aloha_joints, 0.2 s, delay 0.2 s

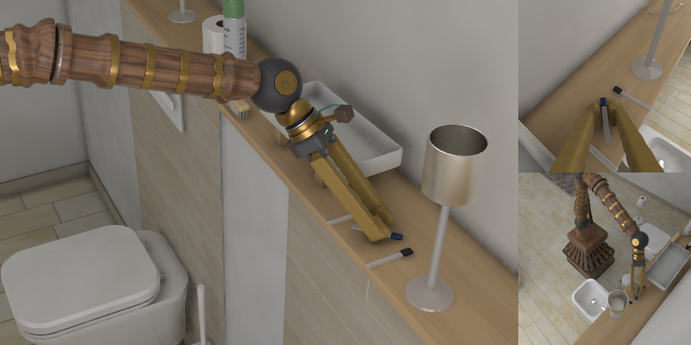R joints 11 15 92 -33 44 55, 915 -291 25, 44 -47 -77, -73 -68 0, 16. Camera 218 -1172 934, 37 72 -59, 89 -45 1
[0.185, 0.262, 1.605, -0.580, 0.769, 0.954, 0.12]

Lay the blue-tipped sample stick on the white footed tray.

[0.185, 0.263, 1.606, -0.581, 0.767, 0.955, 0.06]
